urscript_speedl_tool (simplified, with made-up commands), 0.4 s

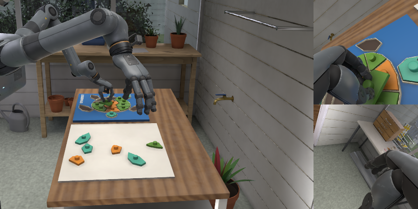R -40 330 903, 0 100 0, 62 0 -79, 96, tips 17 -13 122, 29 106 123, 6 107 125, -18 107 121. L -264 678 1873, 2 100 1, -91 2 -42, 12, tips 16 -32 123, 25 -61 124, 6 -60 124, -14 -43 57. Base. Camera 1560, 2 35 94, 100 -4 0

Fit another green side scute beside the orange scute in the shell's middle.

right: speedl(in_tool([0.000, 0.000, 0.000, 0.00, 0.00, 0.00]), a=5)
right: rq_move(0)
right: set_thumb([0.000, 0.000, 0.000])
right: set_index([0.000, 0.000, 0.000])
right: set_middle([0.000, 0.000, 0.000])
right: set_ring([0.000, 0.000, 0.000])
left: speedl(in_tool([-0.178, 0.003, 0.005, 0.01, -0.01, -0.68]), a=5)
left: rq_move(255)
left: set_thumb([0.000, 0.000, 0.000])
left: set_index([0.000, 0.000, 0.000])
left: set_middle([0.000, 0.000, 0.000])
left: set_ring([0.000, 0.000, 0.000])
set_base([0.000, 0.000, 0.000])
